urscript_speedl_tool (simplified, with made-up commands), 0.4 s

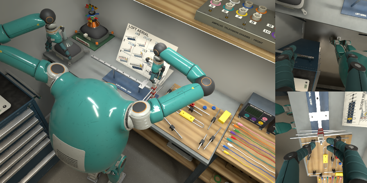R 167 965 861, 2 100 1, 59 -2 81, 29, tips 0 -24 146, 12 22 146, -12 23 147. L -403 852 935, 0 100 0, 89 0 -46, 126, tips 0 75 145, 12 -74 147, -12 -74 147. Base. Camera 1186, 5 78 62, 100 -6 0

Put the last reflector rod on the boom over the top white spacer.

right: speedl(in_tool([0.000, 0.000, -0.046, 0.00, 0.00, 0.00]), a=5)
right: rq_move(198)
right: set_thumb([0.000, 0.000, 0.000])
right: set_index([0.000, 0.000, 0.000])
right: set_middle([0.000, 0.000, 0.000])
left: speedl(in_tool([0.000, 0.000, 0.000, 0.00, 0.00, 0.00]), a=5)
left: rq_move(0)
left: set_thumb([0.000, 0.000, 0.000])
left: set_index([0.000, 0.000, 0.000])
left: set_middle([0.000, 0.000, 0.000])
set_base([0.000, 0.000, 0.000])
